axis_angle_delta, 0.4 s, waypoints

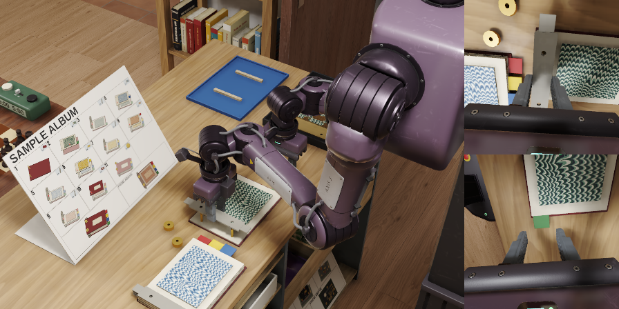R 377 -70 70, 0 0 -100, 100 0 0, 45. L 431 138 65, -1 0 -100, 0 -100 0, 29. Base. Camera -227 1034 1204, 43 -63 -65, -83 -56 0

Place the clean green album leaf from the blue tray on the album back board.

right position: 0.0 0.0 0.0
left position: 0.0 0.0 -0.9; rotation: 0.70 -0.27 -0.66 0.1; gripper: 0.0
base: 0.0 0.0 0.0
